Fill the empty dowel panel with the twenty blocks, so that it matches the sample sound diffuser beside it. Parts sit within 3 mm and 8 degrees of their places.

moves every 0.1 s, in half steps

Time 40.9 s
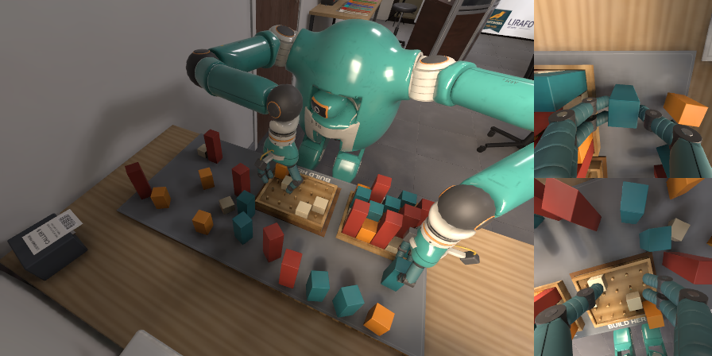C547 R505617360500600500423500564054t500464645i512535646m488535646e456567416 L579633309500600500452500412033t500526645i512476647m488475646e642557345

R401468513500532500500 L487472501
R399486512500532500500 L457464507e469484493
R399506512502532500500t500499500 L429460513500498500500e447478488
R406532510502530500500 L411462521
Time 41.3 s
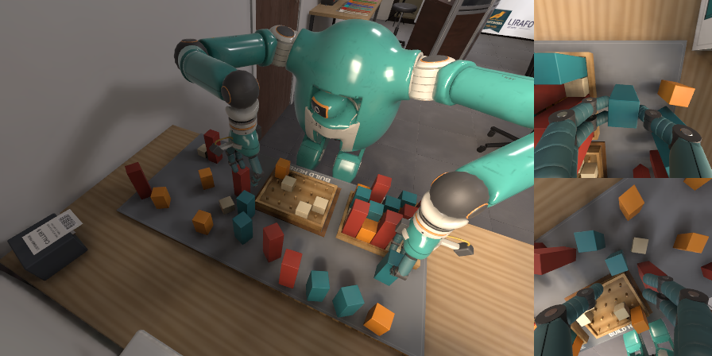C547 R484613363500600500441500581054t500464645i512535646m488535646e446565427 L570625310500600500453500412033t500525645i512476647m488476646e636554344

R420556509500526500500 L406466526500498500500
R445582506500518500500 L407472539502498500500
R467592503500510500500 L411472550500498500500
R485580503 L422476564500498500500
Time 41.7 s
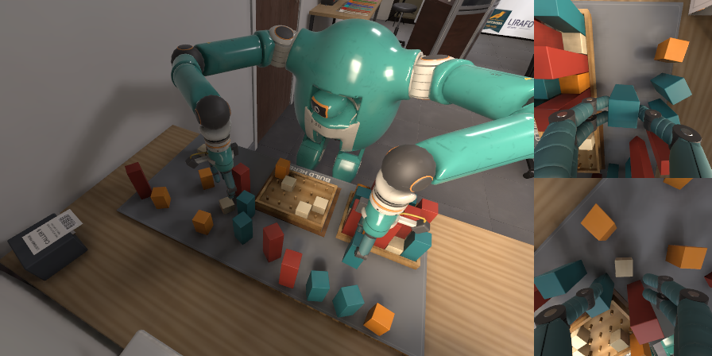C547 R470629364501600501453500588055t500463645i512535646m488535646e442573433 L550619319501600500454500411033t500525645i512476647m488476646e621552341

R496560501498502502500 L435478578500496500500
R502538500 L453482592e466480505
R502524500500500500500 L466486599502498500500e478476507
R502514500 L476492599502498500500e478478507
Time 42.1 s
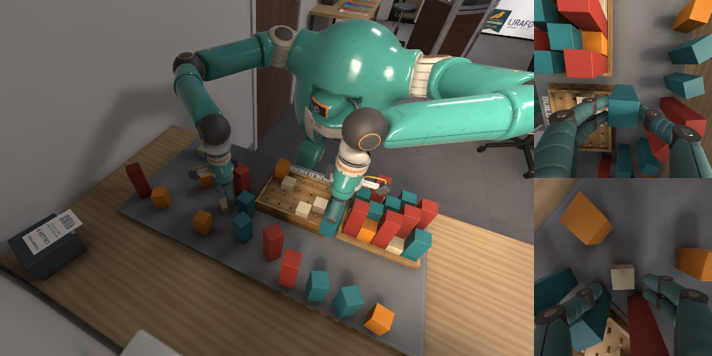C547 R470639364500600500454500589055t500463645i512535646m488535646e441577433 L539615338500600500456501410033t500525645i512476647m488476646e613547342

R500510500 L484500591
L489506569500498500500
L496516544
L500516520
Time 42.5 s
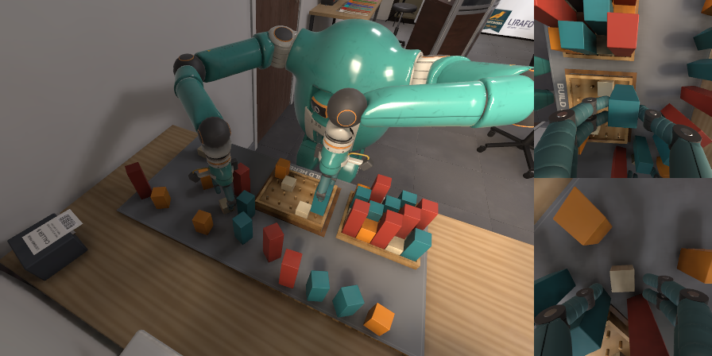C547 R470640364500600500454500589055t500463645i512535646m488535646e441578433 L536616353501600500457500410033t500525645i512476647m488476646e610545343

L499516506502500500500
L500514500
L500510500
hold
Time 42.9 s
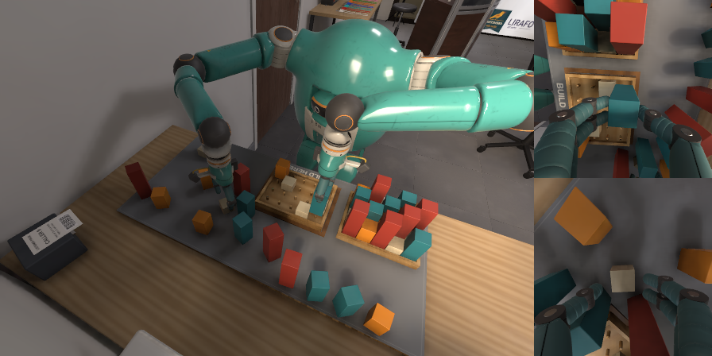C547 R470640364500600500454500589055t500463645i512535646m488535646e441578433 L536619354501600501457501410033t500525645i512476647m488476646e609547342

L500500500
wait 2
L502506500500498500500
L502514500498496498500
L502516500
